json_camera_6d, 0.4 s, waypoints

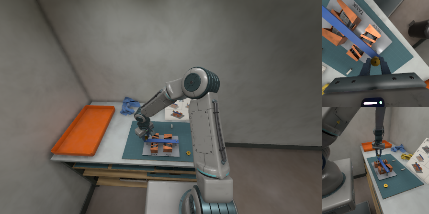R -100 202 781, 0 73 69, -70 49 -52, 26. Base. Camera 1594, 0 -73 -69
{"arm": {"position": [-0.100, 0.202, 0.781], "rotation": [0.717, 0.480, -0.505, -0.697, 0.493, -0.521], "gripper": 0.026}, "base": [0.000, 0.000, 0.000]}

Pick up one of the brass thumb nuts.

{"arm": {"position": [-0.100, 0.210, 0.788], "rotation": [0.717, 0.481, -0.505, -0.697, 0.493, -0.521], "gripper": 0.016}, "base": [0.000, 0.000, 0.000]}
